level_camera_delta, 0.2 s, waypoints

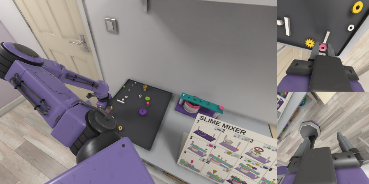R 452 407 -241, 0 100 0, 53 0 -85, 94. L -202 655 459, -1 100 1, -32 1 -95, 26. Base. Head 58 46. Camera 712, 0 72 69, 100 0 0

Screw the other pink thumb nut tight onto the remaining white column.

R500500501 L570482513499479499488 B500500500 E499500
